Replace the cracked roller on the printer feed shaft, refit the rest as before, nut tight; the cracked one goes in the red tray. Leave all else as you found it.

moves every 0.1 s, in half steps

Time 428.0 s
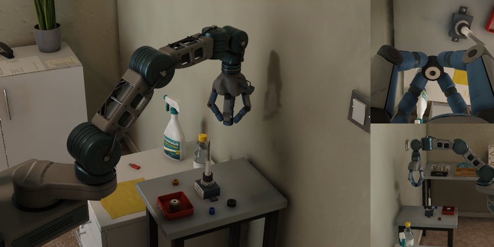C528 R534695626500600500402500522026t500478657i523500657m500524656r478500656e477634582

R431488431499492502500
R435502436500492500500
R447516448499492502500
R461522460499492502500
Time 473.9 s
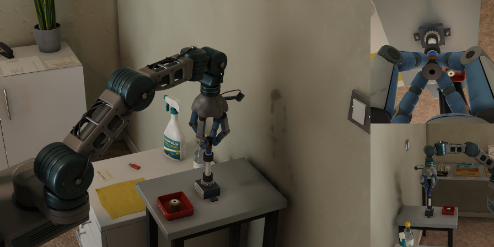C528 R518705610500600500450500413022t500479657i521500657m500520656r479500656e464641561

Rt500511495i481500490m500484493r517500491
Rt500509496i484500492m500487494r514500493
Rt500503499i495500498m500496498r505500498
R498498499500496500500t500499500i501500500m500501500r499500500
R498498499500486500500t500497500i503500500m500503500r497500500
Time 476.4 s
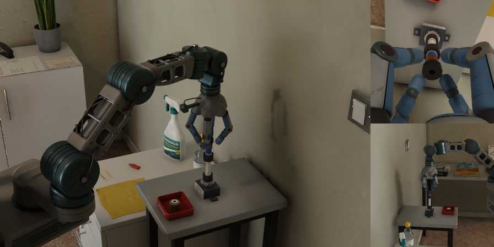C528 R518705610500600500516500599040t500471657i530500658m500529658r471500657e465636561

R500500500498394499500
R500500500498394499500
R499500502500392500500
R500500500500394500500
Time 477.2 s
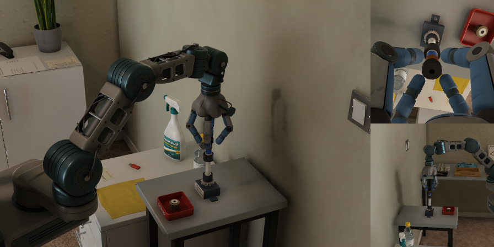C528 R518705610500600500400500505040t500471657i530500658m500529658r471500657e465634562

R500500500500398500500
R500500500501424498500
R500500500501452498500
R500498500500464500500
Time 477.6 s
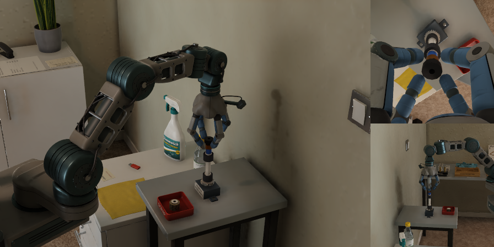C528 R518705610500600500413500450040t500471657i530500658m500529658r471500657e465633562

R500498500500466500500
R500500500500468500500
R499500497498468499500
R498504496498476499500
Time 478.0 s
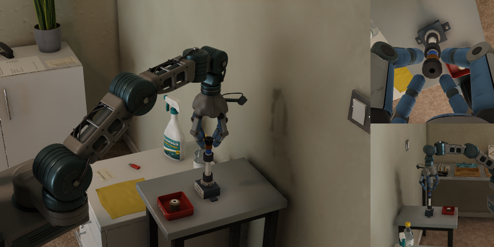C528 R518704610500600500428500430040t500471657i530500658m500529658r471500657e466647561

R500504500500488500500
hold
hold
Ri498500500m500499500
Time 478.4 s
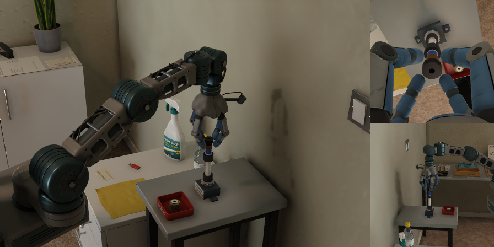C528 R518705610500600500432500426040t500471657i530500658m500529658r471500657e467648561

Rt500510500i490500500m500495500r510500500
R500500500500502500500i495500500
Rt500505500i494500500m500495500r506500500
Rt500499500i495500500m500495500r501500500
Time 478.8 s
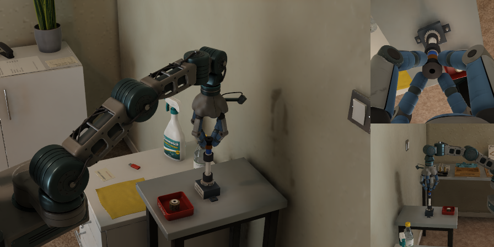C528 R518705610500600500432500427029t500477658i524500658m500525658r477500658e467648561

R498500499500502500500i499500500m500495500r499500500e505508499
R500500500500506500500t500505498i495500498m500496498r505500498e509504496
R500502500500522500500t500510496i489500494m500491495r512500495e503500499
R500502500500542500500t500511495i487500493m500489494r515500493
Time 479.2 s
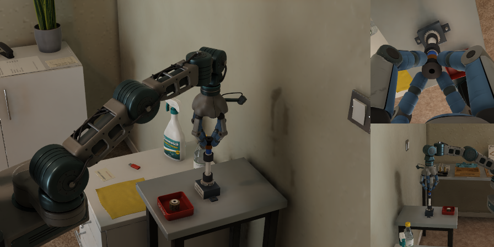C528 R518705610500600500427500432026t500477657i523500658m500522657r478500657e467649560

R500500500500570500500t500511496i485500493m500487494r516500493
R500500500500594500500t500512495i484500492m500486493r516500492
R498500499500602500500t500513494i483500491m500484492r518500491
R498500499500602500500t500514493i480500489m500481490r521500489
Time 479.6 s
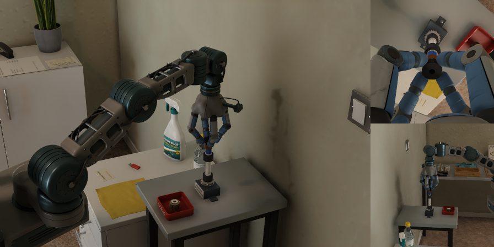C528 R518705610500600500402500479024t500478657i522500657m500522657r478500657e465649561

R500500500500602500500e497448501
R500498500499604502500i480500490
R498498499500604500500
R498498499500606500500
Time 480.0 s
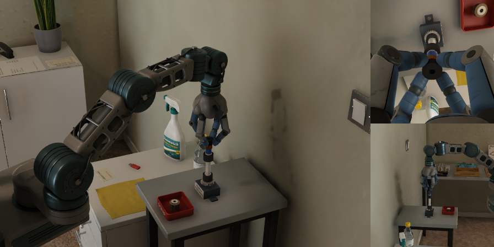C528 R518705610500600500415500552024t500478657i522500657m500521656r479500657e465641561

R498498499500606500500
R498498499499606502500e500502500
R498498499500604500500
R498498499500604500500
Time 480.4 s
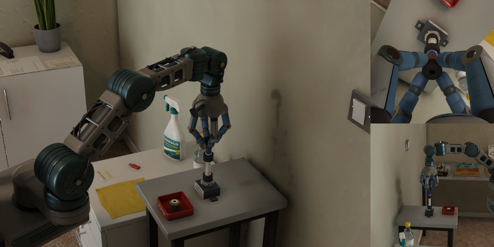C528 R518705610500600500485500599024t500478657i522500657m500521656r478500657e464641561

R498498499500606500500
R498498499502606501500
R498498499502606501500e502506497
R498498499499606502500
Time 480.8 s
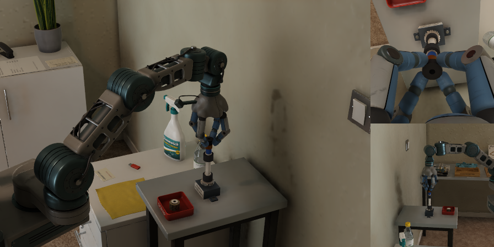C528 R518705610500600500560499580024t500478657i522500657m500522657r478500657e464641561

R498498499499604502500
R498498499500604500500m499481490
R498498499500606500500m499482491
R498498499500606500500m499481491
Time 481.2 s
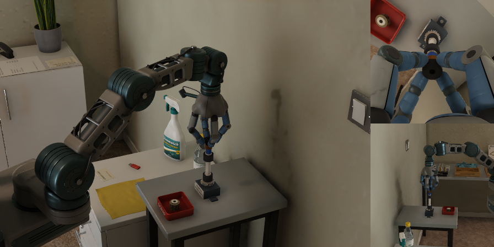C528 R518705610500600500599500515024t500478657i522500657m500521657r479500657e465641562

R498498499500606500500m499481491r521500489
R498498499500606500500m499481490
R498500499500604500500m499481490
R498500499501604498500m498481490
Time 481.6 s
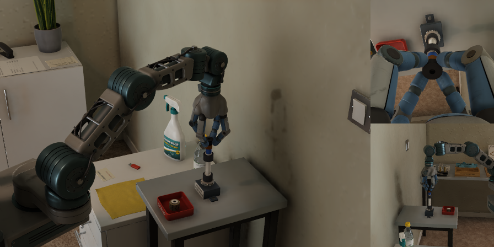C528 R518705610500600499586500449024t500478657i522500657m500521657r479500657e465640562

R498498499501606498500m498482490
R498498499502606501500m498482490
R498500499502606501500m498482490
R498498499500606500500m498482490
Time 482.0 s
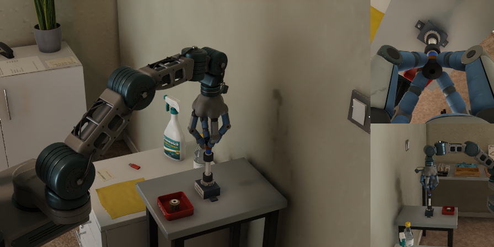C528 R518705610500600500516500401024t500478657i522500657m500521656r479500657e465640561

R500498500500606500500t500514494m498482491
R500498500500600500500m498482491
R500498500500566500500m498482491
R500498500500526500500m498482491
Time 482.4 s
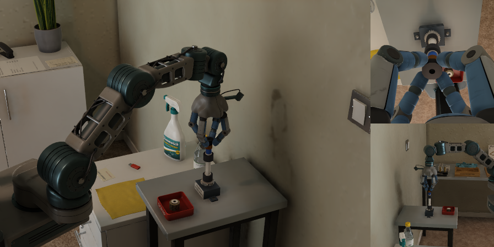C528 R518705610500600500452500412024t500478657i522500657m500521656r479500657e465638561

Rm498482491
Rm498482491
Rm498482491
Rm498482491
Rm498482491
Rm498482491
Rm498482491
Rm498482491
Rm498482491
Rm498482491
Rt500508497i488500495m499490496r512500495
Rt500501500i499500500m500499500r501500500
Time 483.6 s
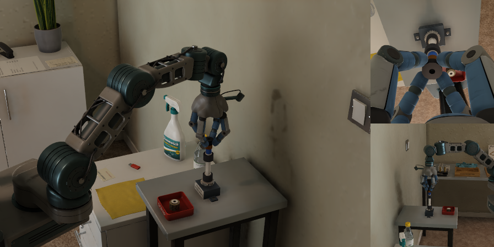C528 R518705610500600500450500413025t500478657i522500657m500522657r478500657e465638561

R498498499500494500500t500498500i502500500m500502500r498500500
R498498499500482500500t500496500i504500500m500504500r496500500
R500498500500458500500t500494499i506500499m500506499r494500499
R500500500500426500500t500494500i506500500m500506500r494500500
